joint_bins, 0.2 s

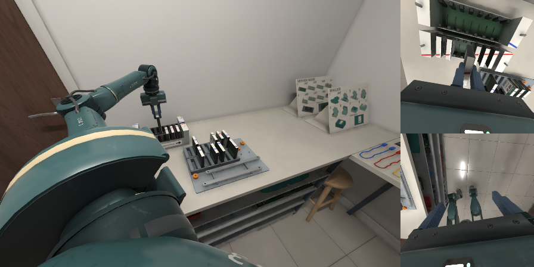R joints 114 37 -90 107 -68 98 -108, 398 -123 313, 0 0 -100, 0 -100 0, 110. L joints 99 100 -88 71 -95 100 45, 263 699 205, 0 -1 -100, 96 -28 1, 14. Torso joints 395. Base. Head 54 36. Camera 81 71 539, 48 65 -59, 81 -59 0

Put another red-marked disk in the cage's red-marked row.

128 128 128 128 128 128 128 255 127 128 126 128 129 126 128 1 128 128 128 128 128 128
